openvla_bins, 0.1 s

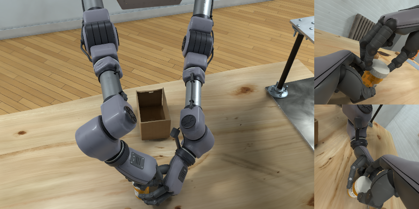R -46 205 785, -8 69 72, 100 10 2, 39, tips 16 21 124, 23 75 125, 5 75 125, -12 43 56, -28 40 51. L -39 242 825, -88 39 27, -10 -71 70, 33, tips 15 -23 124, 23 -72 125, 5 -72 125, -12 -42 56, -28 -40 51. Base. Camera 793, 0 -70 -72

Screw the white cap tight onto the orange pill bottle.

128 129 128 128 130 126 64 128 128 128 128 128 128 128 128 128 128 128 128 128 128 128 128 128 128 128 128 128 50 128 128 128 128 128 128 128 128 128 128 128 128 128 128 128 128 128 128
